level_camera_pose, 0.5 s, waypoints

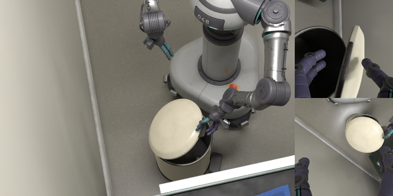R -92 1414 749, 0 100 0, 83 0 -55, 83, tips 0 -50 96, 8 49 97, -8 49 97. L 52 1730 571, -64 60 -48, -68 -74 -3, 44, tips 0 28 96, 8 -28 97, -8 -28 97. Camera 2223, -8 92 38, 100 9 0
R477854437500600500583500445083t500500500i500500500m500500500 L513932393436560452432426497044t500500500i500500500m500500500

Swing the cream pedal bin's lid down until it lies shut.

L523954390429549450452414484045t500501500
